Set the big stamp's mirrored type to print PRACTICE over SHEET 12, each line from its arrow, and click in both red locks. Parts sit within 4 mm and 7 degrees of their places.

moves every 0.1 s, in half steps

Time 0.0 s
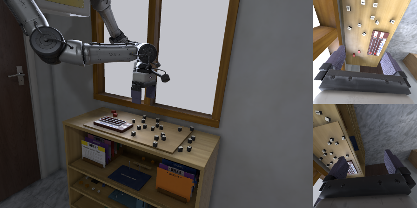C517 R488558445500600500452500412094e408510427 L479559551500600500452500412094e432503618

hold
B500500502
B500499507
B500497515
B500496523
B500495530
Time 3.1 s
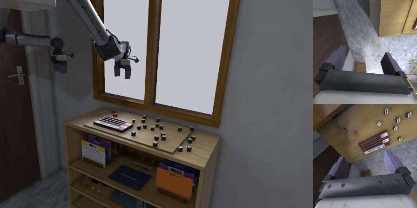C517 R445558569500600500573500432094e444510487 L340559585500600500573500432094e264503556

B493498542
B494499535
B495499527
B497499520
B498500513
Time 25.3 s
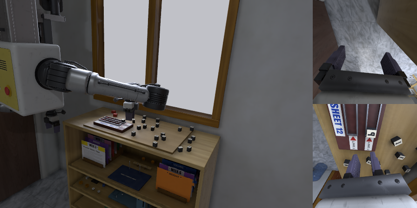C517 R465614532500600500522500597029e501558456 L324662579500600500581500442094e253606541

R583516422500418500500
R583516425500418500500
R583516425500418500500
R583516425500418500500
R585516423500418500500e491476422
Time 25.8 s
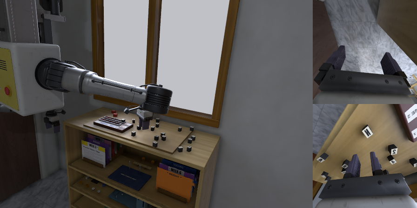C517 R489619510499600500445499583029e501553432 L325662579500600500581500442094e253606541

R578514428499424499500e490476432
R568510438501432499500
R544510460501454499500
R519508483500480500500
R503506500
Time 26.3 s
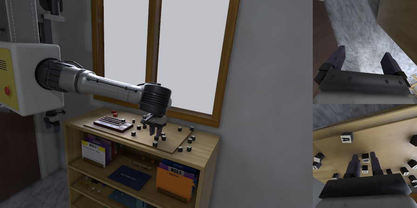C517 R504622497500600500412499548029e499550419 L325662579500600500581500442094e253606541

hold
hold
hold
R499514501
R500528503499498499500
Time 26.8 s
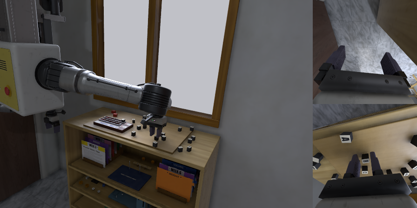C517 R504623497500600500412499548029e499550420 L325662579500600500581500442094e253606541

R500526503
R500512500500500500471
R500504500
hold
hold
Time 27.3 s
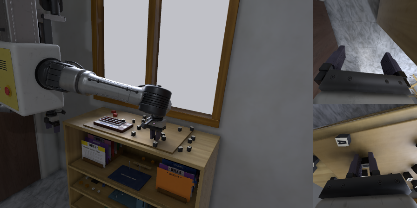C517 R504627497500600500412500547021e499551421 L325662579500600500581500442094e253606541

hold
hold
R497496503500502500500
R482486516500514500500
R461474532500530500500
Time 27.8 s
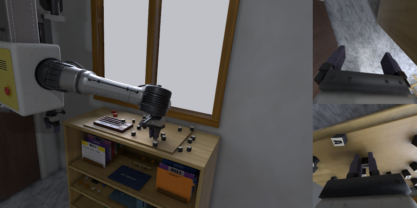C517 R501625500500600500415500553019e499551422 L325662579500600500581500442094e253606541

R435470554500550500500
R415470571500566500500
R404472580500574500500e512512583
R403474581500576500500
R403474581500578500500
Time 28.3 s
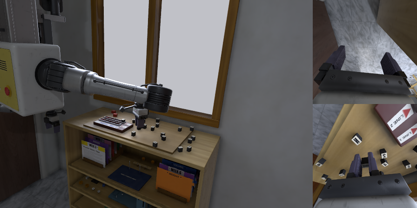C517 R478617519501600500462500592019e502554440 L325662579500600500581500442094e253606541

R401474580500578500500
R401476580500578500500
R404476580501578501500e481516612
R408478575501574501500e474512611
R417484570500566500500
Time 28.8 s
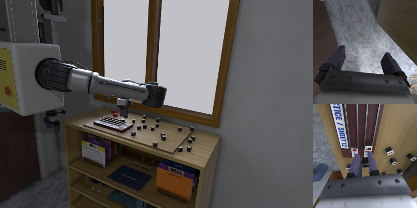C517 R453611539500600500528500596019e498559468 L325662579500600500581500442094e253606541

R439504549500548500500
R464522529501530501500
R485536510501514501500
R497536503500504500500
R500526500
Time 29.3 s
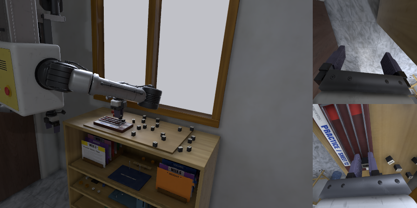C517 R446617545500600500546500589019e494564479 L325662579500600500581500442094e253606541

R501514501
hold
hold
hold
R500502500
R500504500
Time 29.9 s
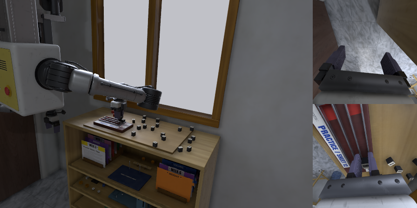C517 R446619545500600500546500589019e493565479 L324662579500600500581500442094e253606541

R500508500
R500510500
R501510499
R504508499
R508508497
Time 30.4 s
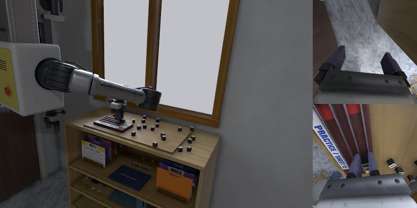C517 R447621545500600500546500589019e493566478 L324662579500600500581500442094e253606541

R510508496
R507506496
hold
R504502499500502500500
hold
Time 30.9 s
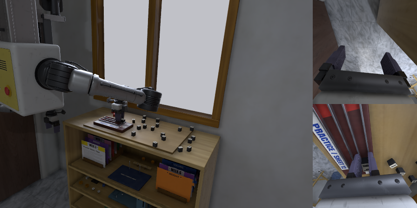C517 R448622544500600500547500588019e494567477 L324662579500600500581500442094e253606541

hold
R501500499
hold
hold
hold
R500500500
hold
hold
hold
R501500499500500500510
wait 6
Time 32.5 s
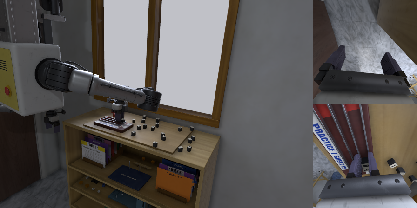C517 R448622544500600500547500588023e494567477 L324662579500600500581500442094e253606541

R500500500
R500496500
R501476499500498500500
R508460491500494500500
R525460471500484500500
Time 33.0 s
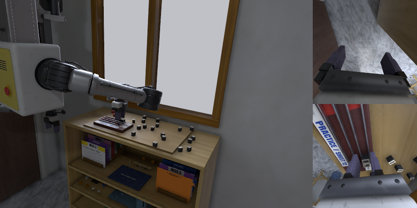C517 R448617544500600500545500589029e494565476 L324662579500600500581500442094e253606541

R543474450500470500500
R561492425500456500500
R573506409499446501500
R579512404499440501500
R580514402500440500500
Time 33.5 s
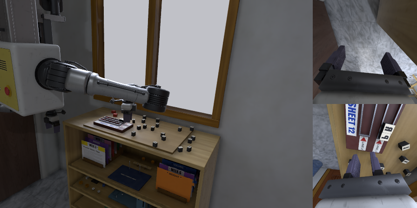C517 R462615527499600500512500599029e501559452 L325662579500600500581500442094e253606541

R580514402500440500500
R579512401499440499500
R577512402500440500500
R579512404500440500500
R579514404500440500500
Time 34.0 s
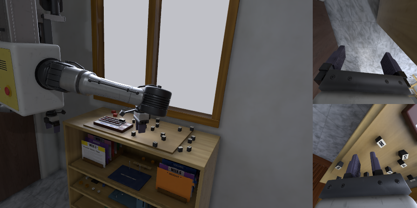C517 R485619499499600500454500589029e499551421 L325662579500600500581500442094e253606541

R577512405499440499500
R572512414499446499500
R557510430500456500500
R533508460500474500500
R512506487
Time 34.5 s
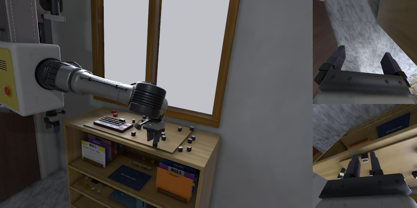C517 R501621479500600500422500563029e493546403 L325662579500600500581500442094e253606541

hold
hold
R499500501
hold
hold
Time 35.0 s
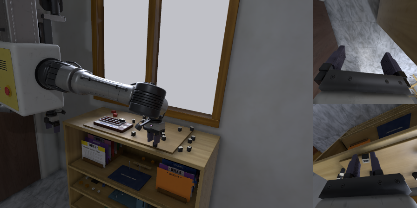C517 R501622479500600499422500562029e493546403 L325662579500600500581500442094e253606541

R500502500
R500516500
R500528500
R500524500503498500500
R500510500503498500471
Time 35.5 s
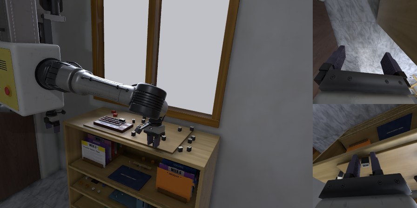C517 R501626479500600500421500562029e493547404 L324662579500600500581500442094e253606541

R501502499500500500500
hold
hold
hold
hold
R497498503500502500500
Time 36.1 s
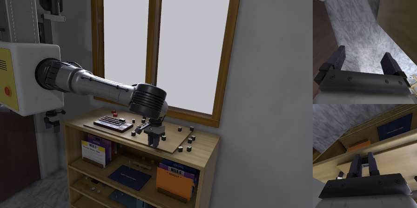C517 R501626479500600500421500562019e493547404 L324662579500600500581500442094e253606541

R485488519500512500500
R467476540500522500500
R443472568500538500500e521510551
R425474586500550500500e528512574
R417476598500556500500e530518593
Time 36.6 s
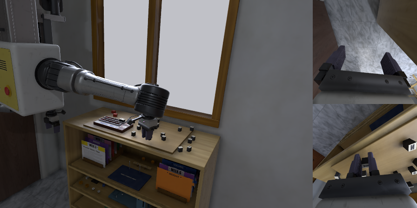C517 R491621492500600500440500580019e497549414 L325662579500600500581500442094e253606541

R416478599500556500500e526524603
R416478596500558500500e519528610
R416480596500558500500
R414480598501558501500
R416478599501558501500
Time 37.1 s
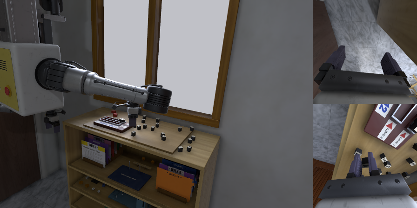C517 R468615517500600500487500599019e502556444 L325662579500600500581500442094e253606541

R417478598500560500500
R417478598500558500500e479516629
R418482594500556500500e470512624
R427488585500550500500e465512608
R446506562501538501500
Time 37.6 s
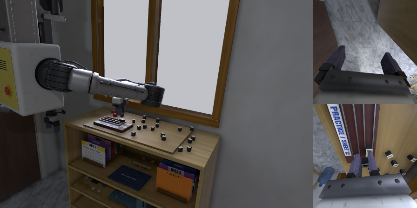C517 R447610542501600500537500593019e495561476 L325662579500600500581500442094e253606541

R468524536501524501500
R488536513
R499538501
R501528499500500500500
R500514500
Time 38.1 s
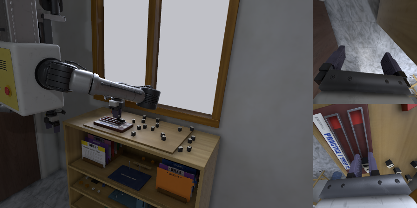C517 R443618547500600500547500588019e492566482 L325662579500600500581500442094e253606541

hold
hold
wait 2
R500502500
R501504501
R500508500
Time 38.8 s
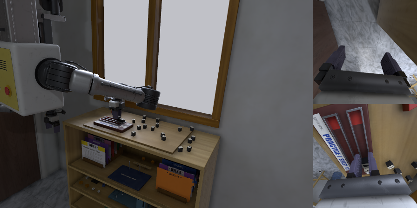C517 R443619547500600500547500588019e492566482 L325662579500600500581500442094e253606541

R501510499
R504512499
R507510498
R507508496
hold
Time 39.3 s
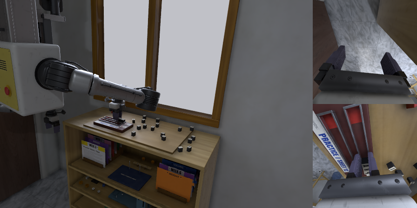C517 R444621547500600500547500588019e492567481 L324662579500600500581500442094e253606541

hold
R503502500
hold
R501500499
hold
hold
hold
R500500500
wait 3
R501500499500500500510
hold
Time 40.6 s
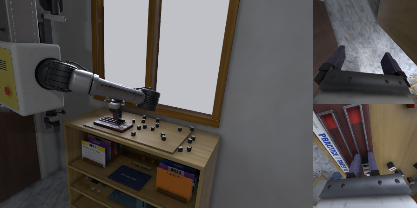C517 R444621546500600500547500588019e492567481 L324662579500600500581500442094e253606541

hold
R500500500
hold
R500486500
R504466499500502500500
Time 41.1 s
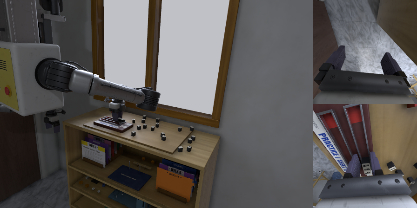C517 R444621546500600500547500588029e492567480 L324662579500600500581500442094e253606541

R522460491500514500500
R545466482500530500500
R572484469500548500500
R594500457500564500500
R605512451500572500500
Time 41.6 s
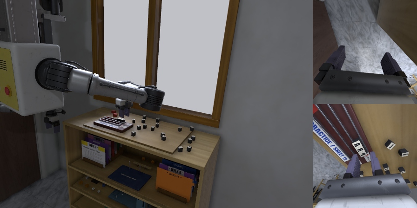C517 R458614540500600500573500569029e497563469 L324662579500600500581500442094e253606541

R609514450500576500500
R608512451500576500500e515488418
R607512450500576500500e511484425
R609512450500576500500
R609514450500574500500
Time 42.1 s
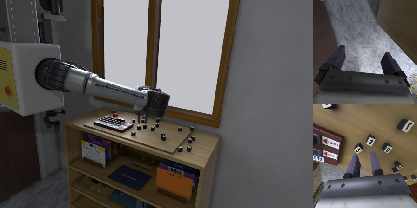C517 R487617527500600500600500506029e501561447 L325662579500600500581500442094e253606541

R609514450500576500500
R608514451500576500500
R601512456499570499500
R588510460499560499500
R557508475500540500500
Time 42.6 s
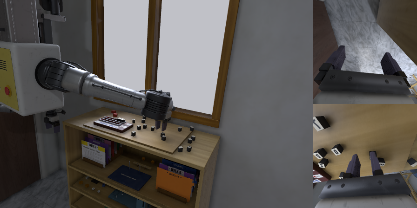C517 R514621515500600500583500444029e500560436 L325662579500600500581500442094e253606541

R524506490500518500500
R503506500
hold
hold
hold
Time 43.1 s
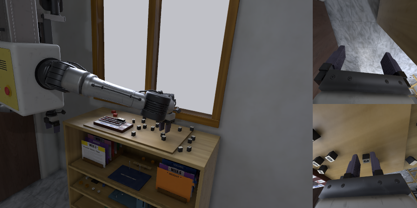C517 R517622514500600500578500438029e500560435 L324662579500600500581500442094e253606541

R499516499500498500500
R499530499
R499526499
R500512500501500499471
hold
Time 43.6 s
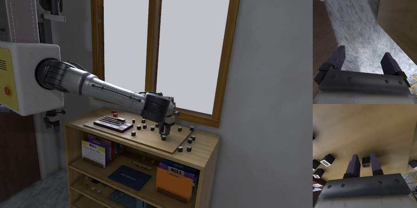C517 R516626513500600500579500438029e500562435 L324662579500600500581500442094e253606541

R500500500
hold
hold
hold
R497498500500498500500
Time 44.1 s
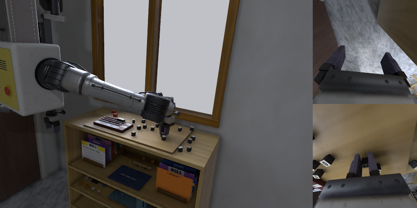C517 R516626513500600500579500438019e500562435 L324662579500600500581500442094e253606541

R486484506500490500500e503488503
R469468515500480500500
R440464528500460500500
R410472541499442501500
R392478552499430501500
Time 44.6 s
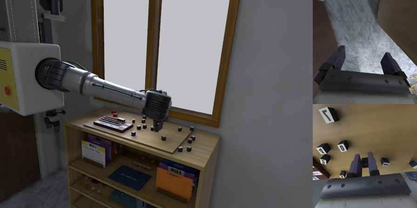C517 R504620519500600500593500462019e501560438 L325662579500600500581500442094e253606541

R387480555500426500500
R385480553500424500500e500504564
R386480552500426500500e497502572
R385480553499426501500e493504579
R385480553499424501500
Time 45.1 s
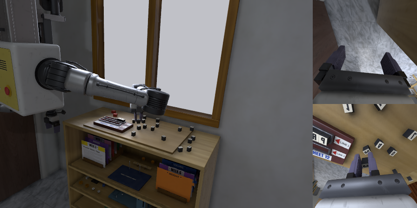C517 R474615533501600500596499529019e500562456 L325662579500600500581500442094e253606541

R384480555501424501500
R385480553501426501500
R391484550500430500500
R400490546500436500500
R429508534500454500500
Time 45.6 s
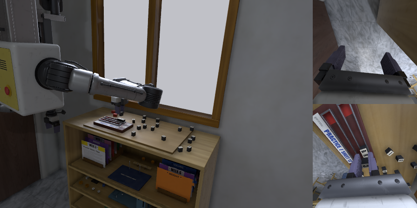C517 R445610546500600500558500582019e493563480 L324662579500600500581500442094e253606541

R458526518499472501500
R483536506499488501500e490514513
R496536501e496512501
R500526500
R500512500
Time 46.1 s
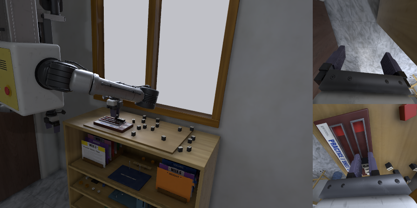C517 R440618549500600500547500589019e490567485 L325662579500600500581500442094e253606541

R500504500
hold
hold
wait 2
R500502500
R500504500
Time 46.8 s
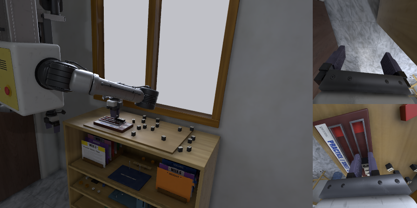C517 R440618549500600500547500588019e490567485 L325662579500600500581500442094e253606541

R500508500
R500510500
R504512499
R506510497
R507508496501500499500
